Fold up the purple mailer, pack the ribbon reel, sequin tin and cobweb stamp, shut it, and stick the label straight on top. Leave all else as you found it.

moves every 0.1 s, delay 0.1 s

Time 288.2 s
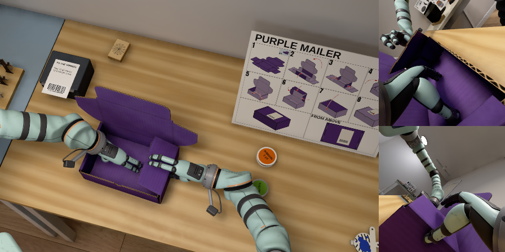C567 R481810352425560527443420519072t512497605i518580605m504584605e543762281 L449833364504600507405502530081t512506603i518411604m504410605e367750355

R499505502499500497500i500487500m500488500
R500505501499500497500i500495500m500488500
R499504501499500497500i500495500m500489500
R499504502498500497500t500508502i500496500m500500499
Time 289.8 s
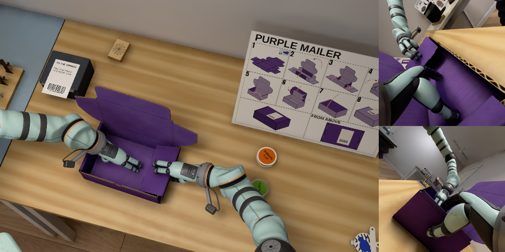C567 R481821352447582519422443527046t513506606i518561605m504568605e541755285 L449833364504600507405502530081t512506603i518411604m503410605e367750355

Ri500498500m500499500
L500500501500500500500
Rt500503500i500495500m500497500
R499499500t500504500i500494500m500496500 L500500500t501501501
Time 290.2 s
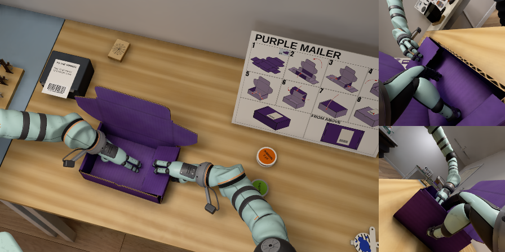C567 R481821352447583518422444527044t513507605i518561605m504567605e541755285 L449833364505600507405502530081t516506603i518411604m504411606e367750355

Lt498502501
Lt497503500
R500500499 Lm499501500
Lt498501499
Lt499502500
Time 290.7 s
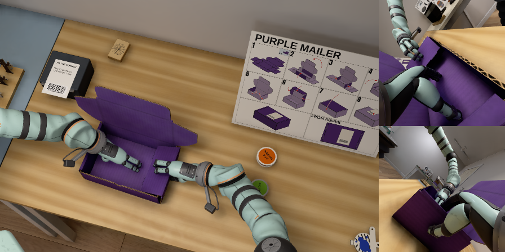C567 R481821352447583518422444527038t513510605i518559606m504563605e541755285 L449833364505600507405502530081t514508603i518411604m503411606e367749355

hold
L499502499m500501500
R501501500 L497507499500499501500
R501502500 L496510499499499502500
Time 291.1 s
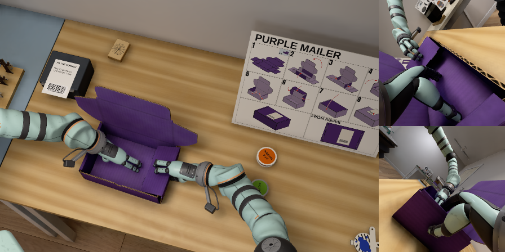C567 R481821352447583518422444527038t513510605i518560606m504563605e541755285 L449833364505600507405503530081t513510603i518411604m503411606e367749355

R500504500499500498500 L497510499m500501500
R500506501499500497500 Lt501501500
R501507501i500494499m500499500 Lt502501500m501502501
R501508500
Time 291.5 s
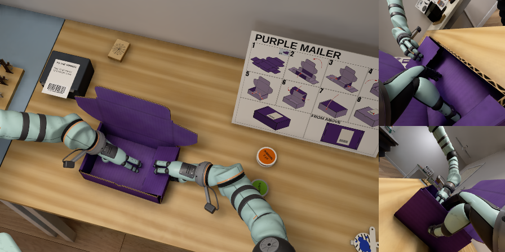C567 R481822352449584518420446527039t513511605i518561606m504563605e540755286 L449834364504600507404502529081t511510603i518411604m502410604e367750355

R501505500t500501500 Lt503501500
Rt499504499i500504499m500501500 Lm502502502
hold
R500499500i499505500 L500499500500500500500m502503503
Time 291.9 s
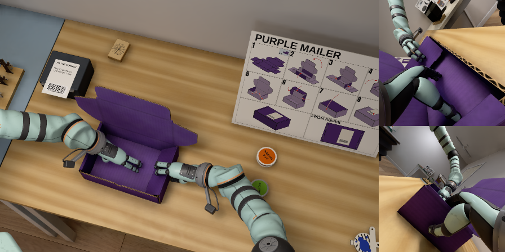C567 R482824352449584518420446528037t513513605i518562605m504563605e540756286 L449834364504600507404502529081t512510603i518411604m503410604e367750355

Rt500501500 Lt503501500
hold
Ri500499500
R499499499i500498500 Lm499501500
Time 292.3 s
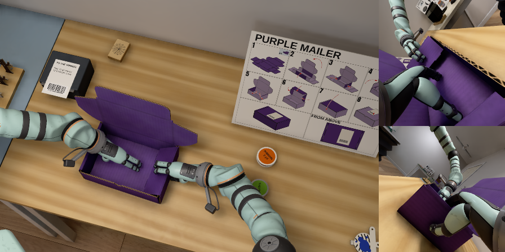C567 R482824353449584518420446528038t512515604i517566605m504565605e540755286 L449833364505600507404503529081t514511603i518411604m505411606e367750355

Lt500501500
Rm499498500 Lm499501500
Ri500498500 L498503499t499500500
L497508498500500502500m499501500
Ri501498500m500498500 L496510498500500503500
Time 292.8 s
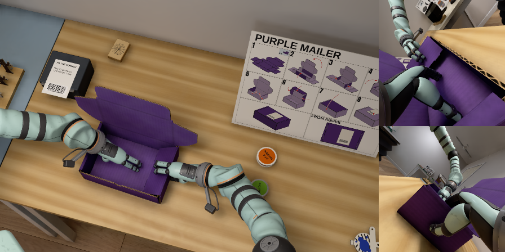C567 R481824352449584518420446527037t513515604i517564605m503564605e540755286 L449834364505600507404503529081t513511603i518411604m503410605e367750355

L497510498
Ri501498500
Lt502500500m501503502
hold
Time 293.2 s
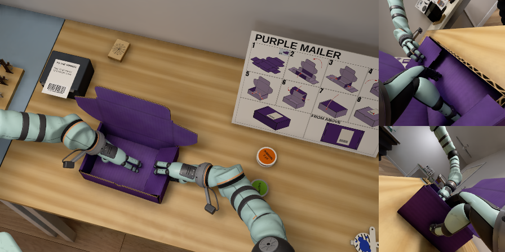C567 R481824352449584518420446528037t513515604i518564606m503564605e540756286 L449834364505600507404503529081t512511603i518411604m502409604e367750355

Rm501498499
R499499500498500496500t500505500i499499500m501499500 Lm502503502
R499498499496499489500 Lt503499500
R499498498494499485500 L497510499t503499501m502504503
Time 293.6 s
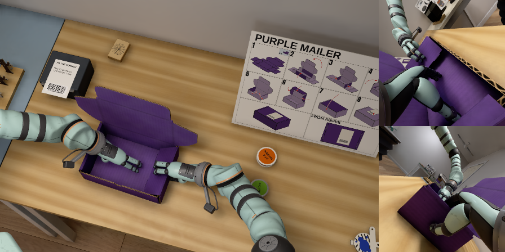C567 R482824352456589515416454528034t513518604i518564606m504564605e540752287 L449834364505600507404502529081t512512603i518411604m503409604e367750355

R498502499494500484500t500504500m500499500 Li500501500
R498505500494500483500t500504500 Lt503498501
R498506501494500483500t500504500
R498506501495500484500t501506499i500494499m500497499 Li500499500m502505502
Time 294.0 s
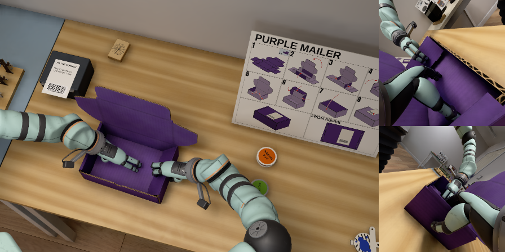C567 R481826352477597508408475531030t513521604i517564606m504564606e536743292 L449834364505600507404503529081t512511603i518412604m503409605e367750355

R499506501495500485500t502518494i500485497m500492498
R499507501495499485500t503529487i500477493m500488496
R499508502495497484500t504531484i499475491m500487496 Lm502506502
R498507503495497487500t504530484i499478492m500489497 Lt503498500
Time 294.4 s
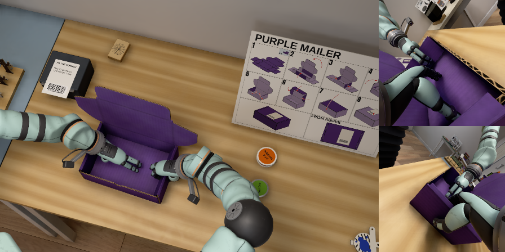C567 R482829352502600500405502531011t514531602i518554603m504555603e523731302 L449834364505600507404503529081t512511603i518410604m503409605e367750355

R497504503497498493500t503526487i499483494m500493499
R497503503t502522489i500486495m500496499 Lt503497501
Rt502518492i500489497m500498500 Lt504496501m503506503
Rt501513495i501493498m500501500 L498510499499501503500t504495502
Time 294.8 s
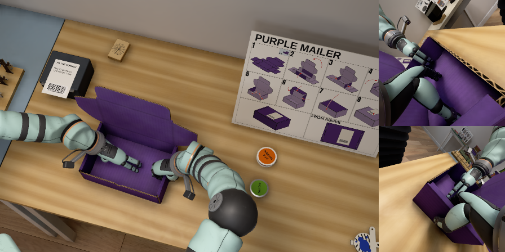C567 R482829352509600497405509529007t514532602i517551603m504552603e519729304 L449834364505600507404503529081t512512602i518410604m503410605e367750355

Rt500507498i501497500m500503501 Lt504494502
Rt499503499i501500500m500504501 Lt504493502
Rt499501500i500502500m500504501
Rt499499500i500503500m500503501 Lt504493501m503507502
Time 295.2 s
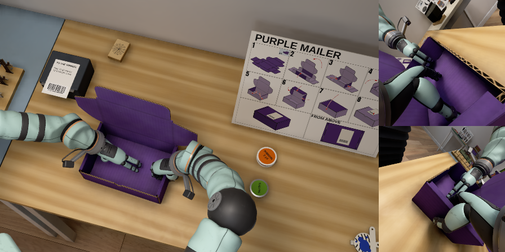C567 R482829352509600497405509529012t514529603i518553604m504555604e518729304 L449834364505600507404503529081t513511603i518410604m503409605e367750355

Rt499500500m500502501
Rt500505499i499499500m500500501
Rt500512497i499494499m500498500 Lt502494501m502509502
Rt501517494i499490498m500496499 Lt502496500
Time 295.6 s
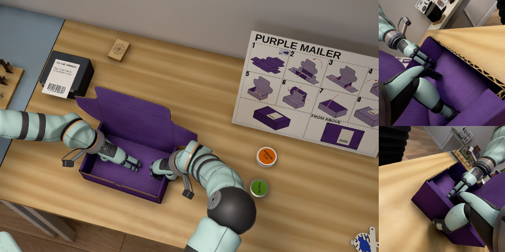C567 R482830352509600497405509529016t514527603i517555604m504557605e518730305 L449834364504600507404502529081t514510603i518410604m504408605e367750355

Ri500491498m500496498 Lt502497500m502510502
Rt501514495m500496499
Rt501512496i500494498m500498500 Lt502496501m502510502
Rt501509498i500496499m500500501 Lt502495501
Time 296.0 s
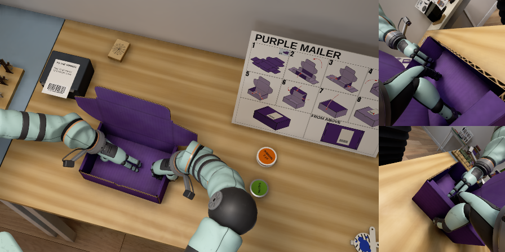C567 R482830352509600497405509529010t514530603i517553604m504553604e519730304 L449834364505600507404502529081t514511602i518410604m504409605e367750355

Rt500506499i500498500m500501501
Rt500503499i500499500m500502500 Lt501494501m501510503
Rt500502499i500501500m500502500
Rt500501500m500502500
Rt500501500i500501500 Lm502511503
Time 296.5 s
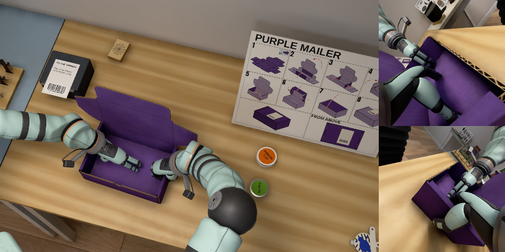C567 R482830352509600497405509529014t514528604i518554605m504555604e519730304 L449834364505600507404502529081t513511602i518410604m503409605e367750355

Rt500501500 Lm502512503
hold
Rt501503499i500499500
Rt501504499 Lm502513502
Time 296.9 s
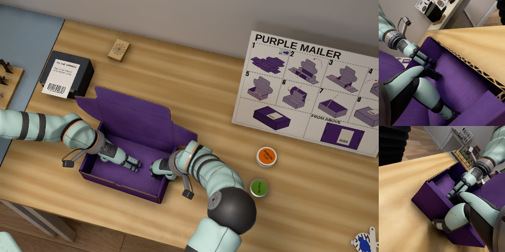C567 R482830352509600497405509529016t514527604i518556605m504556604e518730304 L449834364505600507404502529081t513510602i518410604m503409605e367750355

Lt501495501
Rt501505499i500498500m500499500
Rt501506498i500497499 Lm502513502
Lm502514502
Rt501504499i500498500
Lm502514503
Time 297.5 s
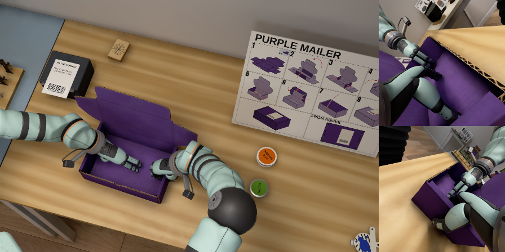C567 R482830352509600497405509529015t514527604i518555605m504555605e519730304 L449834364505600507404502529081t513511602i518410604m503409605e367750355

Rt501505499i500498500
Rt501505499
Rt501503499i500499499
Rt500502500m500501501 Lm502515503
Rt500501500i500501500 Lt500494501
Rt500502499i500499500
Rt500502499i500499500
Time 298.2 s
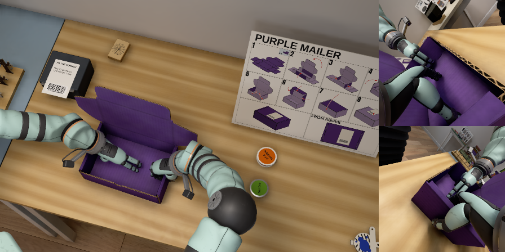C567 R482830352509600497405509529017t514527604i518556605m504556605e518730304 L449834364505600507404503529081t513511602i518410604m503409605e367750355

Ri500499500
Rt500504499i500499500m500499499 Lm502516502
R500500500t501506499i500497500
Rt501507498i500496499m500498499
hold
Rt501505499i500498499m500499500
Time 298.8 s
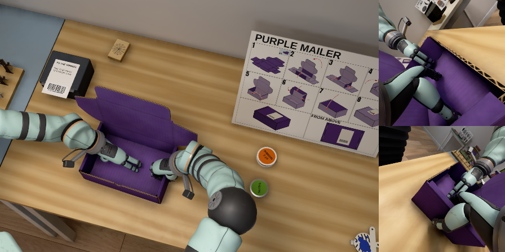C567 R482830352509600497405509529015t514528604i518555605m504556605e519730304 L449834364505600507404503529081t513511602i518410604m503410605e367750355

Rt501504499
Rt501503499m500501500 Lm502516502
Ri500499500 Lm502516503
hold
Rt501505499i500498500m500499500
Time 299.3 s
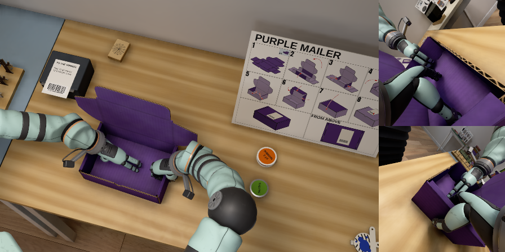C567 R482830352509600497405509529015t514527604i518555605m504556605e519730304 L449834364505600507404503529081t513511602i518410604m503410605e367750355

Rt501507498i499496499 Lm502517502
Rm500498500
Rt501506499m500499500
Rt501505499i500498500
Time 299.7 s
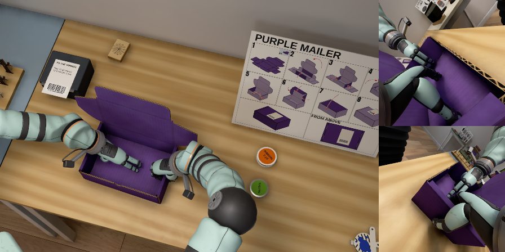C567 R482830352509600497405509529014t514528604i517555605m504555605e519730304 L449834364505600507404503529081t513511602i518410604m503410605e367750355

Rt501504499m500501500
Rt500502499i500499500 Lm503517502
Rt500501500
Rt500501500i501500500
Rt500501500
Rt499500500
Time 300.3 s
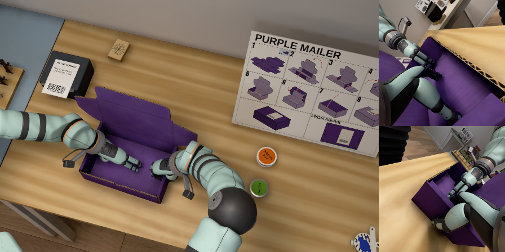C567 R482830352508600497405509529016t514527604i517555605m504556605e519730304 L449834364505600507404503529081t513511602i518410604m504410605e367750355

Lt499495501
Rm500501500
Ri499500500
hold
Rt500501500
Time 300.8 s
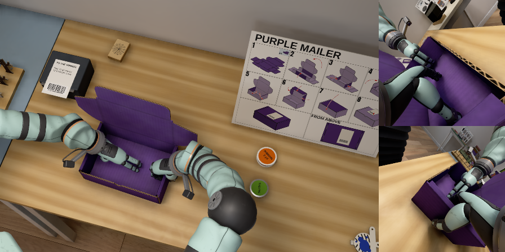C567 R482830352509600497405509529018t513526604i518556605m504557605e518730304 L449834364505600507404503529081t513511602i518410604m504410605e367750355

Rt501503500i500499500m500499500
Rt501503499i500498499
hold
Ri500498500
hold
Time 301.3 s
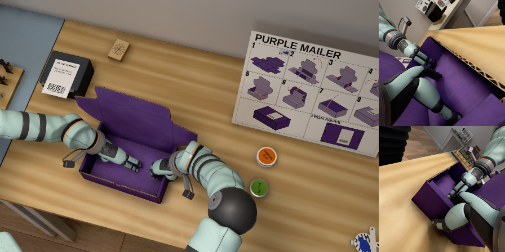C567 R482830352509600497405509529017t514527604i517556605m504556605e519730304 L449834364505600507404503529081t513511602i518410604m504410605e367750355

Rt501505499i500496500m500498500
Lm502517503
Rt501504499i500498499m500499500
hold
Rt500502500m500501500
Rt500501500i500499500 Lm502517502
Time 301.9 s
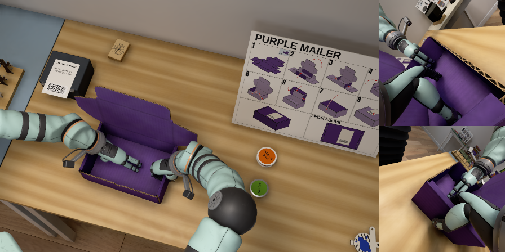C567 R482830352509600497405509529015t514527604i517555605m504555605e519730304 L449833364505600507404503529081t513511602i518410604m504410605e367750355

Rt499501500
Rt499500500i501500500 L497503497t499486503i500505501m501511500
L496486496t500481503i500511501m500512500
L497470494t501484502i500512501m500511500
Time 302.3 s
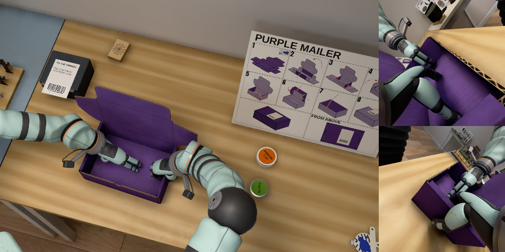C567 R482830352508600497405509529017t514527604i518556605m504556605e518730304 L449833364505600507404503529081t512508603i518412605m504412606e367749355

Ri499500500 L501462491500500501500t501496500i500512500m499510500
L507465486500500498500t500500499i500505500m500505500
L515473480499499496500t500500499i500505500m500505500
Ri500499500 L521481476498498494500t500497500i500503500m500503500
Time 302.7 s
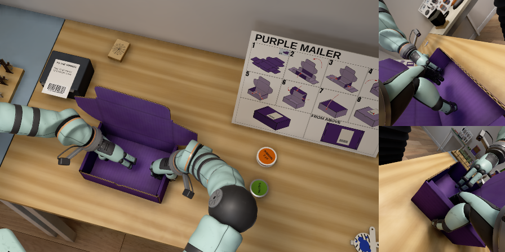C567 R482830352509600497405509529018t513526604i518557605m503557605e519730304 L450820360505600507404503529056t513495605i518426605m503427606e366737355

Rt500501500 L525484474498498493500t500488500i500509500m500505499
L525487474499498493500t500498501i500501500m500501500
L524490475499499493500t500501500
L523495480499499495500i500497500
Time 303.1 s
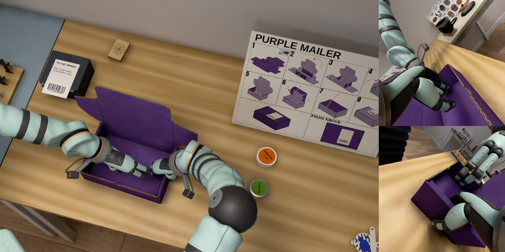C567 R482830353508600497405509529018t513525605i518556605m503557605e519730304 L460812350514599505404513526044t513488605i518432605m504431605e373729353

L523502486
L517505491
L508503495
L501500498
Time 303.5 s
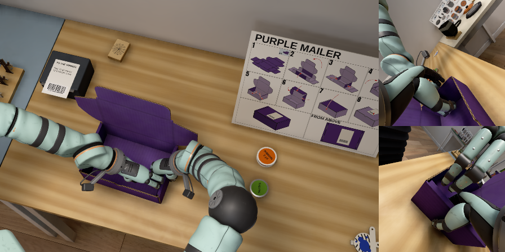C567 R482830352508600497405509529018t513526605i518557605m503557605e519730304 L470813343518598504405517525050t513492604i518429605m504429606e385726351

hold
hold
hold
hold
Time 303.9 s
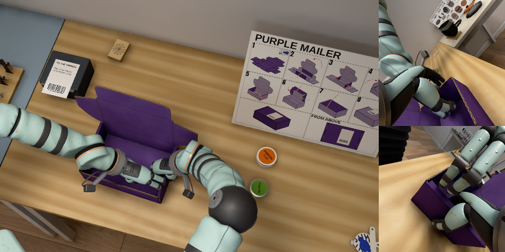C567 R482830352508600497405509529018t513526605i518557605m503557605e519730304 L471813343519598504405517525050t513492604i518429605m504429606e385726351

L499499498
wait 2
L501502499500500499500
L502506499
L501507499
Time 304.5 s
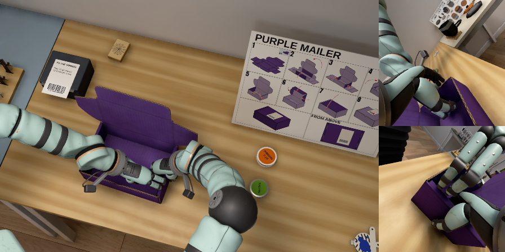C567 R482830352508600497405509529018t513526605i518557605m503557605e519730304 L471814343519598504405518525050t513492604i518429605m504429606e385727351

L499507499
L497509500500500500500
L496511500
L496512500i500502500
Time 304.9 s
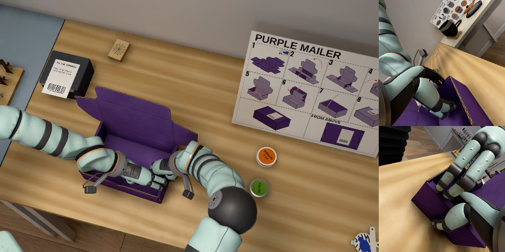C567 R482830352509600497405509529018t513526605i518556605m503557605e519730304 L471815343522598504405520525052t513492604i518428605m503428604e385730352

L497513500m500503501
L497512500i500505500m500506501
Li500508501m500508501
Li500509501m501509501
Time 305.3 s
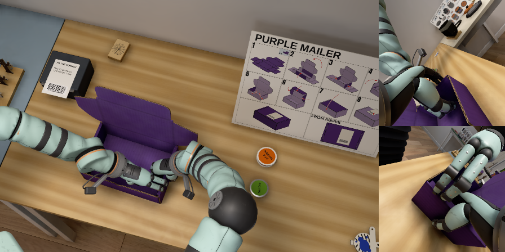C567 R482830352508600497405509529018t513526605i518557605m503557605e519730304 L471817343523597504406521526056t513492604i518424605m503424605e384732352

Li500511501m501510501
Rt500504499i500497500m500499500 L497508501i500512501m501511501
R501499500t501515495i500490497m500495498 L497507501i500513500m501512500
R502499500t503528487i499481493m500490496 L496506501i500513500m501513500
R501498500t505534481i499477489m500488495 Li500513500m501513500
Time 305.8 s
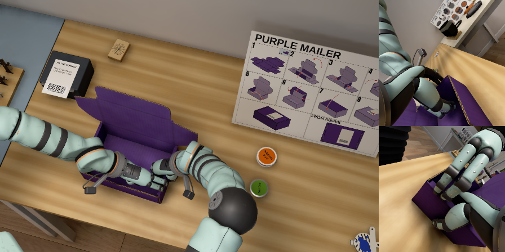C567 R482830352508600497405509529014t513528604i518554605m504555605e519730304 L471817343523597504406521526055t513492604i518425605m503425605e384732352

R501498500t504527484i499477489 L496506500i500511500m500510500
R501497499i499476488m501489495
hold
hold
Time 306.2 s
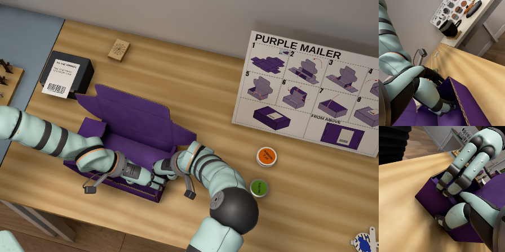C567 R483831352508600497405509529003t514537601i519553605m503553604e519730304 L471817343522597504406521526051t513492604i518429605m504429605e384731352

R500497499500499500500t503524485
hold
hold
Rt502520489i498480491m500490496 L496508500m500509500
Rt501517492i498482493m500491497 L495510500
